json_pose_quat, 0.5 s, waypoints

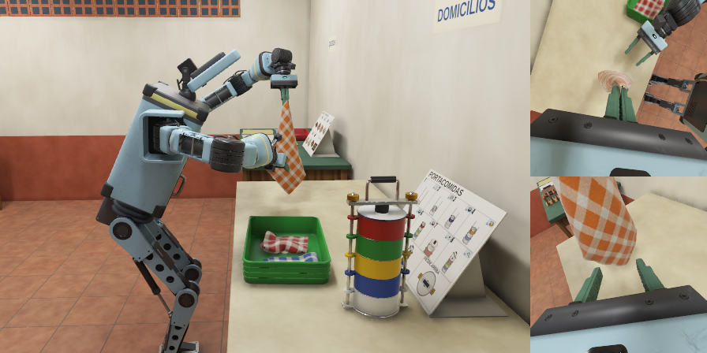R 475 -82 182, 40 75 -53, 88 -48 -1, 60. L 518 60 431, 4 -38 -93, -100 -9 0, 2. Base. Camera 264 -1730 580, 9 96 -25, 100 -9 0
{"right": {"position": [0.475, -0.082, 0.182], "rotation": [0.250, -0.753, -0.444, -0.415], "gripper": 0.060}, "left": {"position": [0.518, 0.060, 0.431], "rotation": [0.128, 0.726, -0.661, 0.144], "gripper": 0.002}, "base": [0.000, 0.000, 0.000]}

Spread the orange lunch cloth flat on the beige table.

{"right": {"position": [0.487, -0.094, 0.185], "rotation": [0.285, -0.715, -0.501, -0.395]}, "left": {"position": [0.510, 0.055, 0.431], "rotation": [0.144, 0.636, -0.748, 0.125], "gripper": 0.000}}
